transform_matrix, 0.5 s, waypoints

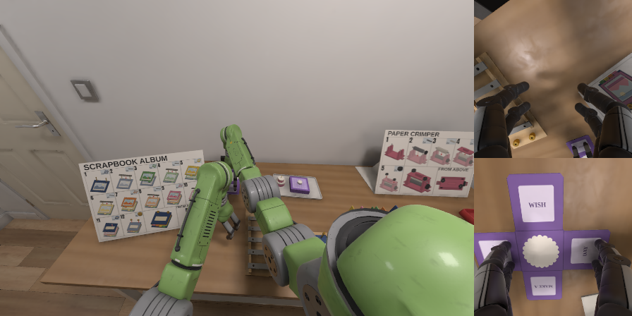R 661 -304 18, -1 0 -100, -86 51 1, 126, tips 19 -74 147, 18 74 147, -18 74 147, -18 -74 147. L 419 -137 71, 0 0 -100, 86 51 0, 76, tips 18 46 147, 18 -46 147, -18 -46 146, -18 46 146. Base. Camera 110 -41 650, 68 -36 -64, -46 -89 0
right matrix: -0.505 -0.863 -0.010 0.661 -0.863 0.505 0.002 -0.304 0.003 0.009 -1.000 0.018; gripper: 0.126; thumb: 0.019 -0.074 0.147; index: 0.018 0.074 0.147; middle: -0.018 0.074 0.147; ring: -0.018 -0.074 0.147
left matrix: -0.505 0.863 -0.002 0.419 0.863 0.505 0.000 -0.137 0.001 -0.002 -1.000 0.071; gripper: 0.076; thumb: 0.018 0.046 0.147; index: 0.018 -0.046 0.147; middle: -0.018 -0.046 0.146; ring: -0.018 0.046 0.146
base: 0.000 0.000 0.000

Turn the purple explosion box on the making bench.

right matrix: -0.687 -0.727 -0.003 0.628 -0.727 0.687 0.001 -0.298 0.001 0.003 -1.000 0.012; thumb: 0.019 -0.073 0.147; ring: -0.018 -0.073 0.147
left matrix: -0.505 0.863 -0.002 0.419 0.863 0.505 0.000 -0.137 0.001 -0.002 -1.000 0.070; thumb: 0.018 0.046 0.146; index: 0.018 -0.046 0.146
